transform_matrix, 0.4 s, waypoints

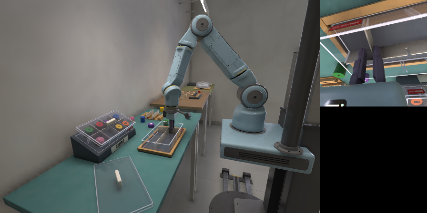R 428 138 47, 0 -1 -100, 0 100 -1, 13. Camera 193 870 375, 36 -89 -27, -93 -37 -3
matrix: -1.000 0.000 0.003 0.428 0.000 1.000 -0.006 0.138 -0.003 -0.006 -1.000 0.047; gripper: 0.013

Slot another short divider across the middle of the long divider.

matrix: -0.982 0.190 0.003 0.449 0.190 0.982 -0.007 0.117 -0.005 -0.006 -1.000 0.105
